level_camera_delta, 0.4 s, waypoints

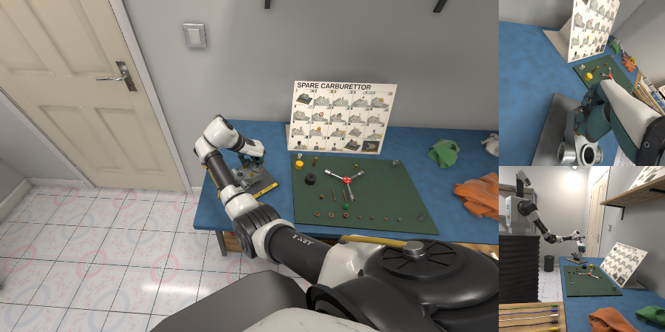R 15 597 530, 4 100 1, 94 -4 35, 6, tips 17 32 106, 18 62 108, 6 44 74, -10 41 66, -21 39 60. Base. Head -26 49. Camera 694, 0 76 65, 100 -1 0

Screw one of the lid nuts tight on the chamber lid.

R501501500501456499500t499499500m500500499r500500500l500500500 B500500500 E501500
